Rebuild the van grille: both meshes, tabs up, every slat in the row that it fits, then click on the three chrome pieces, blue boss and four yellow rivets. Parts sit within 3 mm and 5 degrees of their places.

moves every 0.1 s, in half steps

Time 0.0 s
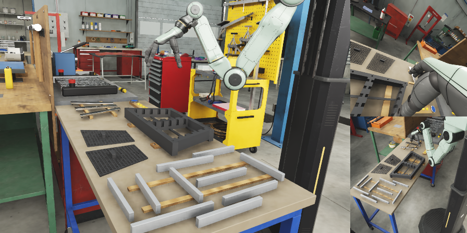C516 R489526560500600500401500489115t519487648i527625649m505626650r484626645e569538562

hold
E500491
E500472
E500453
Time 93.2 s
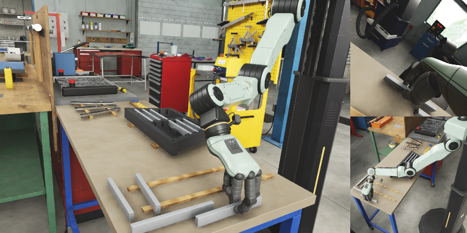C516 R543590395502600495550495413007t519542648i531567650m508568650r487548576e571528492

R500476500r500500497
R500456500r500501497
R498438506500502500500r500501497
R494426519500508500500
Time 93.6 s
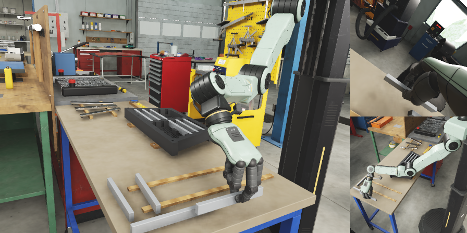C516 R543583395502600495550495413007t519542648i530567650m507568650r487549572e571529493

R487432536501514498500r500501497
R481458555501522498500
R477480568501528498500
R472486579501534498500r500501498
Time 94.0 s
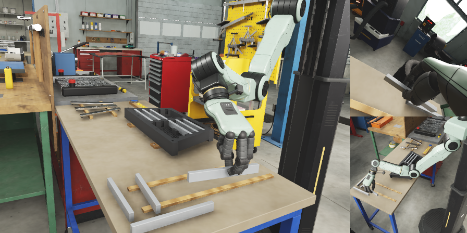C516 R539571407502600494535494406007t519542648i530567650m507567650r487550569e573538502

R470484585502536501500
R469484589502538501500
R468486591502538499500
R467488590502538499500
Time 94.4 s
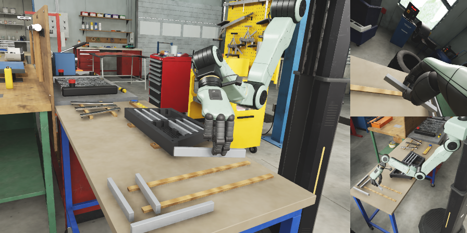C516 R532567426500600494506494400007t519542648i530567650m507567650r487551567e578548516

R467488588502538501500
R469488589502538501500
R468490591502538499500
R467492590502538499500
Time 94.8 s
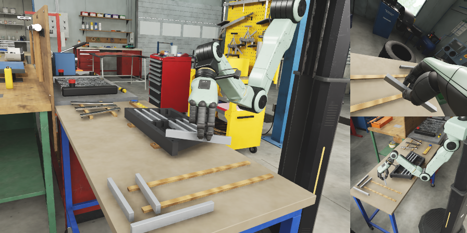C516 R525564446499600494477494403007t519542648i530567650m507567650r487551567e582554528

R467494590502538501500
R467498588502538501500
R469502589502538501500
R468504591502538501500
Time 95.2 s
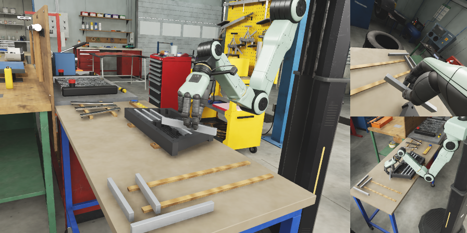C516 R518563466497600495450494413007t519542648i530567650m507567650r487551567e587558537

R467506590502538499500
R465506588502538499500
R467508588502538501500
R467508590502538501500
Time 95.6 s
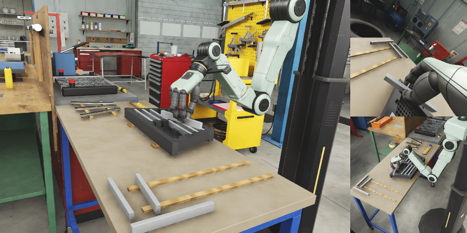C516 R512564483497600496430495429007t519542648i530567650m507567650r487551567e592561544

R467508588502538501500
R474524574502532501500m500492497r500501500
R479540554502522501500
R489544530502512501500
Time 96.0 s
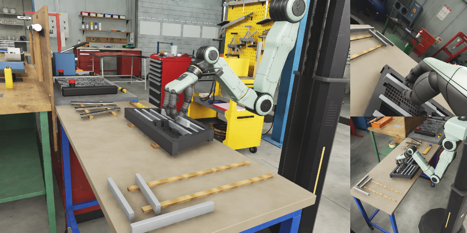C516 R505569502496600497414495450007t519542648i530567650m508568650r487552567e597562549

R497536510
R500522500
R500508500
hold
